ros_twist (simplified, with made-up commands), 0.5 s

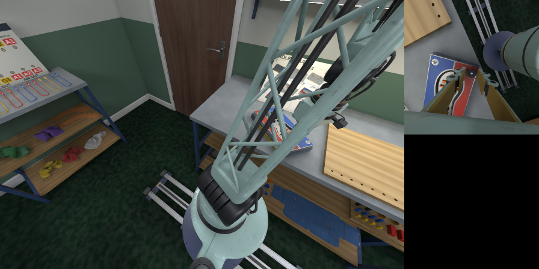R -108 -376 84, 0 0 -100, 54 84 0, 38. Base. Camera 23 147 595, 36 -52 -77, -83 -56 0

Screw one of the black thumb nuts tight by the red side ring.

twist: {linear: {x: 0.000, y: 0.000, z: -0.001}, angular: {x: 0.01, y: -0.01, z: 1.56}}
gripper: {position: 0.038}
cmd_vel: {linear: {x: 0.000, y: 0.000}, angular: {z: 0.000}}
